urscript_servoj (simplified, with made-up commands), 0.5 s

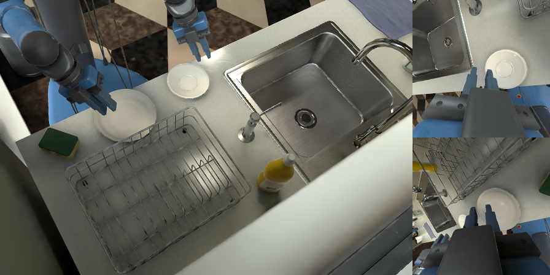R joints 6 2 116 22 -91 35, 527 -180 167, 46 32 -83, -44 -73 -53, 21. L joints -16 5 110 -18 -91 -25, 537 152 148, 46 18 -87, -50 -76 -42, 21. Torso joints 845. Camera 989 -376 998, -25 37 -89, 66 74 12
right: servoj([0.1031, 0.0299, 2.0239, 0.3758, -1.5799, 0.6052])
right: rq_move(198)
left: servoj([-0.2835, 0.0817, 1.9280, -0.3057, -1.5875, -0.4307])
left: rq_move(198)
set_torso([0.845])

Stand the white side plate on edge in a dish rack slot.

right: servoj([0.1095, -0.3335, 2.1596, 0.4723, -1.1221, 0.7505])
left: servoj([-0.3392, -0.1539, 2.0529, -0.3738, -1.2715, -0.6154])
